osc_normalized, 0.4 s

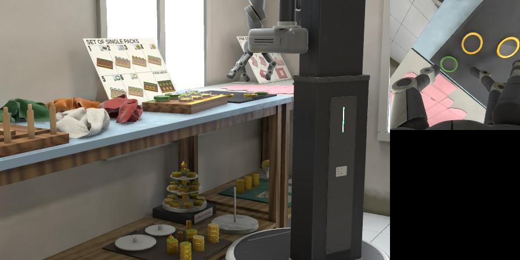R 546 -141 91, -2 -4 -100, 35 94 -4, 70, tips 0 -48 174, 30 125 157, 0 46 176, -30 122 159. Base. Camera -1517 1248 277, 87 -45 -17, -46 -89 -1

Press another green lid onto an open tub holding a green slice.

[0.046, -0.135, -0.216, 0.007, 0.008, -0.013, 0.08, 0.000, 0.000, 0.000, 0.000, 0.000, 0.000, 0.000, 0.000, 0.000, 0.000, 0.000, 0.000, 0.000, 0.000, 0.000]
